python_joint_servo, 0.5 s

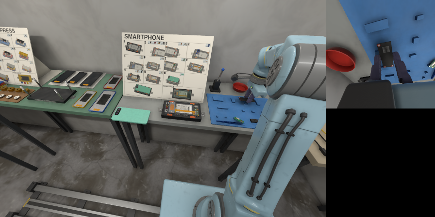R joints 7 22 -15 90 -17 82 45, 537 -153 35, -1 0 -100, -100 2 1, 25. Torso joints 258. Base. Head 8 46. Camera 20 196 427, 69 10 -72, 14 -99 0
arm.servo_j([0.119, 0.392, -0.265, 1.567, -0.304, 1.425, 0.781])
arm.gripper.move(0.025)
torso.move(0.258)
base.move(0.000, 0.000, 0.000)
head.move(0.141, 0.802)

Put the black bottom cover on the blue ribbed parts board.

arm.servo_j([0.128, 0.409, -0.259, 1.559, -0.291, 1.416, 0.765])
arm.gripper.move(0.023)
